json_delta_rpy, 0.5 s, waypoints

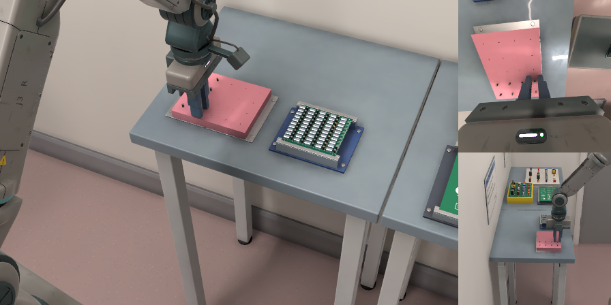R 574 54 834, 0 0 -100, -99 -15 0, 13. Camera -48 -481 1651, 52 40 -76, 56 -83 -5

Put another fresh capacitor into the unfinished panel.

{"arm": {"position": {"x": 0.0, "y": 0.1, "z": 0.8}, "grip": 0.00}}
